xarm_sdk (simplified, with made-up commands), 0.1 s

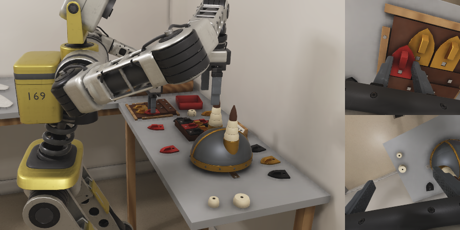R 379 -139 334, 0 0 -100, 0 100 0, 110. L 286 556 30, -2 -1 -100, -19 98 0, 36. Base. Camera 146 -1084 651, 13 92 -37, 99 -13 2
right.set_servo_cartesian([378.9, -139.5, 334.4, 180.0, 0.0, 180.0])
right.set_gripper_position(850)
left.set_servo_cartesian([286.0, 555.6, 29.8, -179.7, -1.4, -168.9])
left.set_gripper_position(276)
base.move(0.0, 0.0, 0.0)

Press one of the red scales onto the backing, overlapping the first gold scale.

right.set_servo_cartesian([378.8, -139.5, 334.0, 180.0, 0.0, 180.0])
left.set_servo_cartesian([291.7, 552.6, 56.5, -179.7, -1.3, -168.9])
